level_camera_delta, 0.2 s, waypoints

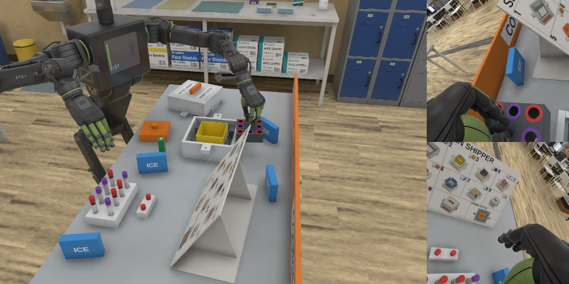R -355 568 856, 0 100 1, 77 0 -64, 96, tips 15 -12 123, 21 106 124, 4 106 125, -13 107 122, -28 104 102. L 134 690 1153, 1 100 -1, -54 1 84, 5, tips 15 -35 124, 24 -55 126, 6 -56 125, -9 -41 58, -21 -41 53. Base. Camera 865, -1 57 82, 100 1 0

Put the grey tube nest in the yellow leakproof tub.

R500500500500500500500t500500500r500500500 L451491522500503501495t501488496i498507498m500506497r499499499l500500499 B500500500
